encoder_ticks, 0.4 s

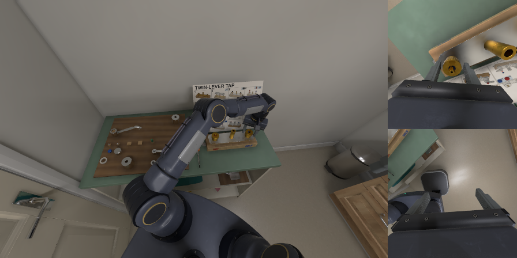R joints 28 -6 23 82 -18 101 -9, 331 -351 1286, 0 0 -100, 0 -100 0, 110. L joints -20 74 13 43 -32 75 -143, 610 -54 946, 0 0 -100, -1 100 0, 53. Torso joints 577. Base. Head 25 52. Camera 41 31 1584, 56 27 -78, 43 -90 0
2371,1975,2308,2982,1846,3200,1941,110,1818,2895,2197,2537,1682,2899,422,53,577,0,0,2048,2336,2635

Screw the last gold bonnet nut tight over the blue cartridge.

2371,1975,2308,2981,1846,3200,1941,110,1813,2895,2185,2533,1695,2900,497,53,577,0,0,2048,2336,2635
